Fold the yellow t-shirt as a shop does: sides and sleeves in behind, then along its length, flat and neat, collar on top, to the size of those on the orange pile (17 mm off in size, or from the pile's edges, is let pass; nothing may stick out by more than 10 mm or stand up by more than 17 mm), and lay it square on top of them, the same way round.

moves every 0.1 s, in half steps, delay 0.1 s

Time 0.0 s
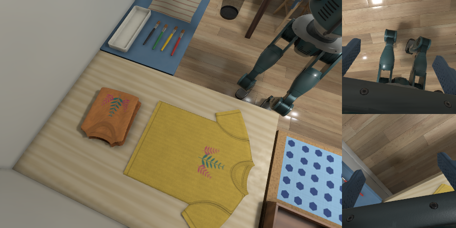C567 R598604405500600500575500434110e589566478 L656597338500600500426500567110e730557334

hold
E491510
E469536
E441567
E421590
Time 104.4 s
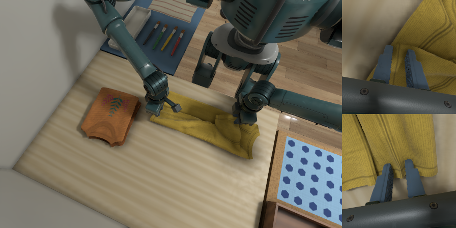C567 R492671322500600500463500407019e451584376 L572669315500600500494500400020e631586278

hold
hold
R499500498500500500495 L500500500500500500496
hold
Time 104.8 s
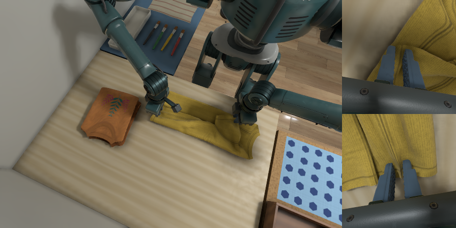C567 R492671322500600500463500407013e451584376 L572669315500600500494500400013e631586278

L500500500500500500497
hold
L500500500500500500505
hold
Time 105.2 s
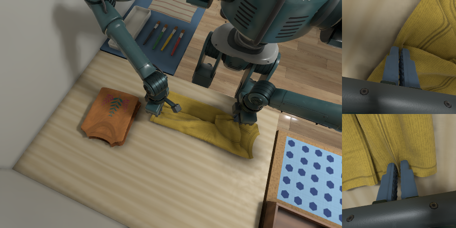C567 R492671322500600500463500407007e451584376 L572669315500600500494500400004e631586278

hold
hold
R500502500500500500495 L500500500500500500495
hold
hold
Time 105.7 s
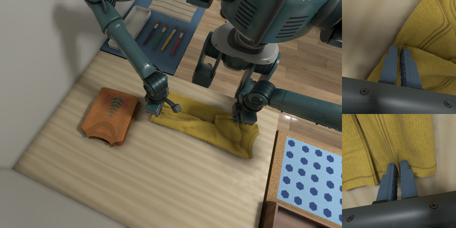C567 R492671322500600500463500407007e451584376 L572669315500600500494500400008e631586278

hold
L500502500
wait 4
R500496500 L499494498
R499492498498500501500 L498486497498502501500e499482498
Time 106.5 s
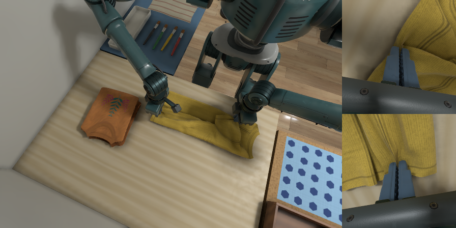C567 R492671322500600500463500407002e451584376 L572669315500600500494500400003e631586278

R498486497496500501500 L497476492494502502500
R496484495494500502500 L496470491494504502500
R496482495494500502500 L495468489494504502500
R495482494495500504500 L495468486494504502500
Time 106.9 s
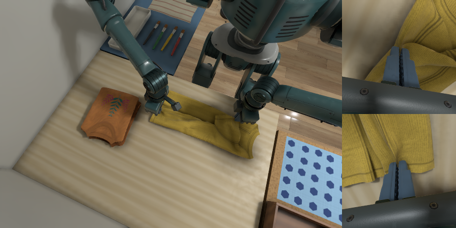C567 R492668321499600497463496407002e450583377 L571663313499600497491496400003e631582277

R495484494495500504500 L495470486496504501500
R495484494 L494472485497504502500
R497484492497500500500 L494472485497504502500
R497486492497500500500 L494470485497506500500
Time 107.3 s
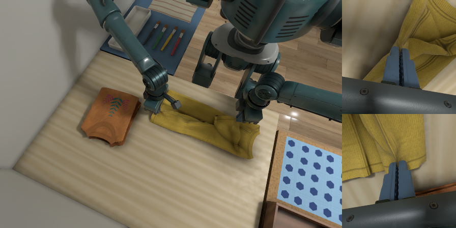C567 R491664320497600494463493407002e450582379 L570657310497600493489493401003e632577277

R497486492 L493470483497506500500
R497486492498500501500 L493472483498506501500
R497488492497500502500 L493472480498506501500
R497488492 L493474480499506498500
